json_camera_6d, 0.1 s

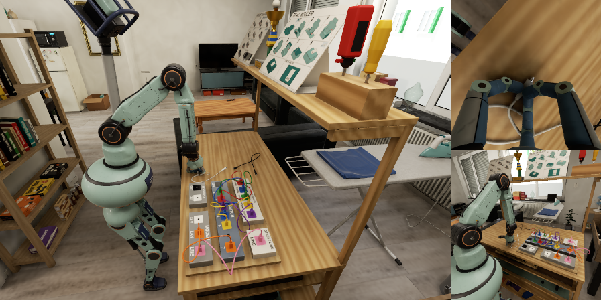R -167 128 1287, 4 57 82, 91 -37 21, 2, tips 0 -13 133, 2 1 125, -8 9 133. Base. Camera 1580, 0 -87 -50
{"arm": {"position": [-0.167, 0.128, 1.287], "rotation": [-0.417, -0.733, 0.538, 0.908, -0.365, 0.207], "gripper": 0.002, "thumb": [0.000, -0.013, 0.133], "index": [0.002, 0.001, 0.125], "middle": [-0.008, 0.009, 0.133]}, "base": [0.000, 0.000, 0.000]}

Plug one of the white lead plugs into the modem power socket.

{"arm": {"position": [-0.167, 0.127, 1.286], "rotation": [-0.417, -0.733, 0.538, 0.908, -0.364, 0.207], "gripper": 0.000, "thumb": [0.000, -0.007, 0.128], "index": [0.001, 0.000, 0.128], "middle": [-0.001, 0.001, 0.127]}, "base": [0.000, 0.000, 0.000]}
